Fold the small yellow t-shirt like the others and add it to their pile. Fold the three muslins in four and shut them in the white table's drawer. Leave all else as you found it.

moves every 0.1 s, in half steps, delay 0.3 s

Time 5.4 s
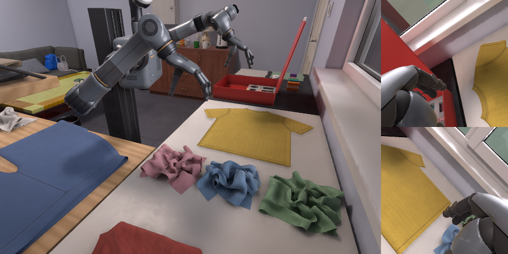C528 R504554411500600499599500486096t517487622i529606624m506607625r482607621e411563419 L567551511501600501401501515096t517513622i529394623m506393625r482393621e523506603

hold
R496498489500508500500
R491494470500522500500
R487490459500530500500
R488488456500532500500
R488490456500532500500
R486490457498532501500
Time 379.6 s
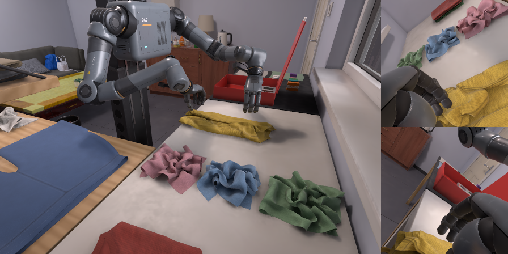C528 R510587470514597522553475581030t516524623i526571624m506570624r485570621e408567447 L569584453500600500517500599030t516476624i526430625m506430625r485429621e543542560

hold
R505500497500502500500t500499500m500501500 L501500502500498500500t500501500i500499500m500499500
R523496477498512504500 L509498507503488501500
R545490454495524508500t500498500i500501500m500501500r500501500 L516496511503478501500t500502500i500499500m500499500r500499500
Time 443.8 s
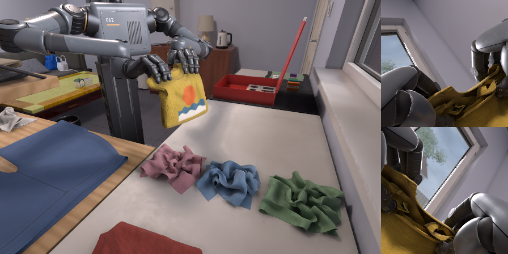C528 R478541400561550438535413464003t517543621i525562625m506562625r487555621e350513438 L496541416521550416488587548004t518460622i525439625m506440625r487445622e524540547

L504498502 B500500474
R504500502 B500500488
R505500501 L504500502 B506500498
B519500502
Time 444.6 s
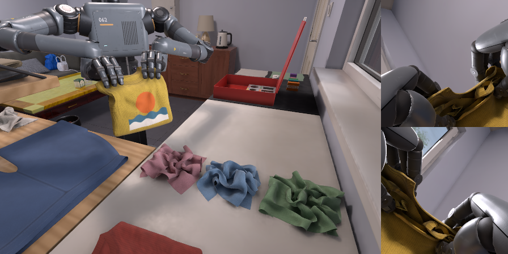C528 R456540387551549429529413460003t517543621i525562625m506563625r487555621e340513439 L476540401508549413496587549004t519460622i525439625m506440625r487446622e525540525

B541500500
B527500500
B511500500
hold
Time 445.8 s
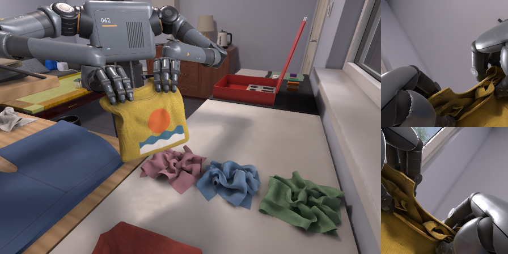C528 R468541361551550430529413459003t517543621i525562625m506563625r487555621e350513416 L489541374508550414495587550004t519460622i525439625m506440625r487446622e536540502

B508500500
B509500500
B509500500
B509500500
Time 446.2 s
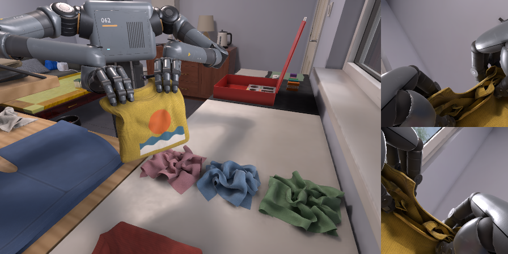C528 R469541358551550429529413460003t517543621i525562625m506563625r487555621e352513413 L490541372508550414496587549004t519460622i525439625m506440625r487446622e537540499

B510500500
B510500500
B511500500
B511500500
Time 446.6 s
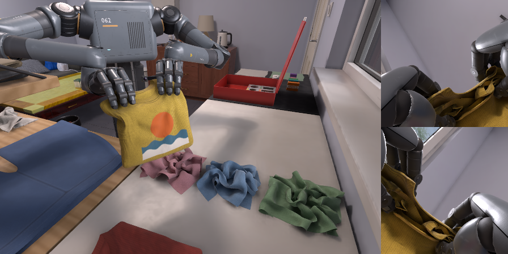C528 R471541355551550430529413459003t517543621i525562625m506563625r487555621e353513409 L491541368508550414496587549004t519460622i525439625m506440625r487446622e539540495

B511500500
B510500500
B510500500
B510500500
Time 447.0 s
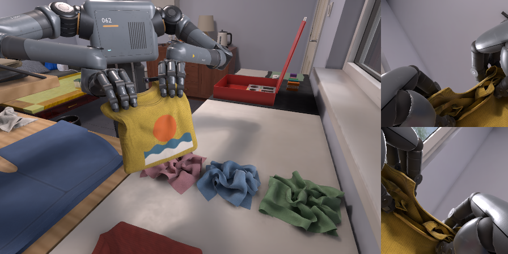C528 R473541350551550430529413459003t517543621i525562625m506563625r487555621e355513405 L493541363508550414496587550004t519460622i525439625m506440625r487446622e541540491

B510500501
B510500501
B510500500
B509500500
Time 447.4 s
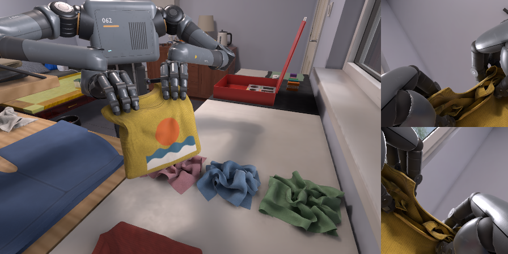C528 R474541346551550430529413460003t517543621i525562625m506563625r487555621e357513401 L495541359508550414496587549004t519460622i525439625m506440625r487446622e543540487

B508500500
B508500500
B507500500
B506500500
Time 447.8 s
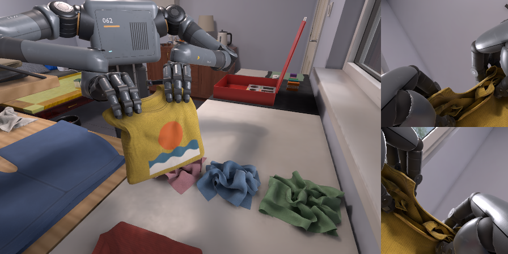C528 R476541342551550430529413459003t517543621i525562625m506563625r487555621e359513397 L497541356508550414495587550004t519460622i525439625m506440625r487446622e545540484

B505500500
B505500500
B504500500
B503500500
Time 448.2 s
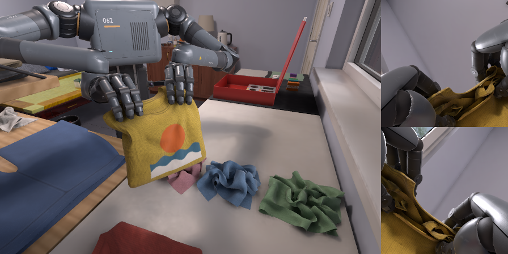C528 R478541340551550430529413459003t517543621i525562625m506563625r487555621e360513394 L498541353508550414495587550004t518460622i525439625m506440625r487446622e546540481

hold
hold
hold
hold
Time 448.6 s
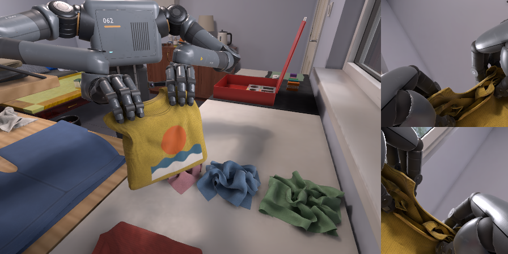C528 R478541338551550430529413459003t517543621i525562625m506563625r487555621e361513393 L499541351508550414495587550004t519460622i525439625m506440625r487446622e546540480

hold
hold
hold
hold
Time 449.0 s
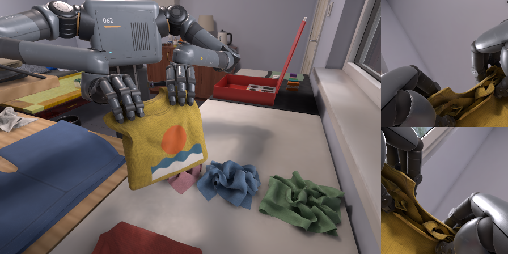C528 R478541338551550430529413460003t517543621i525562625m506563625r487555621e361513393 L499541352508550414495587549004t519460622i525439625m506440625r487446622e546540480

hold
hold
hold
hold
